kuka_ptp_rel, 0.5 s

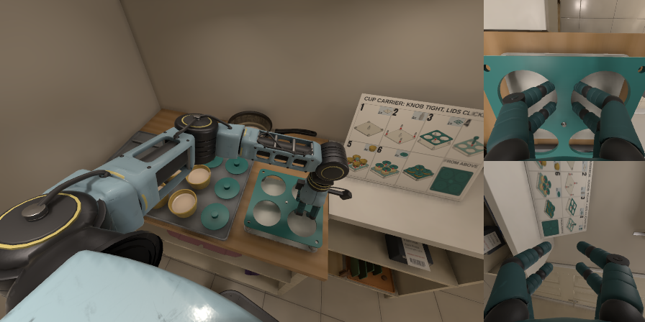R joints -34 29 32 136 49 -31 -7, 471 -376 629, 98 8 -20, 20 2 98, 36, tips 19 -26 131, 19 26 131, -19 26 131, -19 -26 131. L joints 75 17 -90 87 75 -86 85, 458 20 472, 0 3 -100, -97 -25 0, 23, tips 18 19 130, 19 -20 130, -19 -20 130, -19 19 131. Torso joints 713. Base. Head 32 49. Camera 120 39 1010, 56 35 -75, 52 -85 0

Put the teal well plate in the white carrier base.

R: GRIP(35.5)
L: PTP_REL {A1 -0.46, A2 -0.20, A3 -0.20, A4 -0.51, A5 -0.40, A6 0.42, A7 -0.19}
L: GRIP(8.3)
